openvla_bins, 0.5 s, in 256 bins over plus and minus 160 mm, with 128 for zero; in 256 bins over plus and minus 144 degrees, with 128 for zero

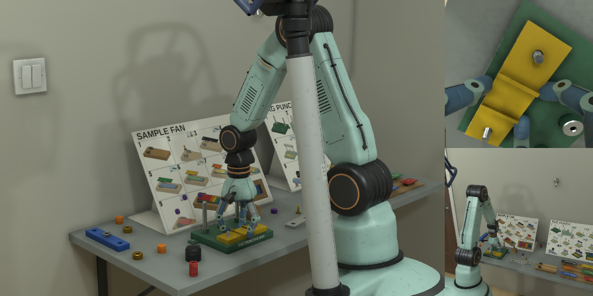R 45 216 1769, 2 97 24, -68 -17 71, 47, tips 0 -38 147, 23 17 145, -23 17 145. Base. Camera 685, 0 -97 -25

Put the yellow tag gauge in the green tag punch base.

128 128 128 128 128 128 115 128 111 131 142 138 131 116 138 131 128 128 128
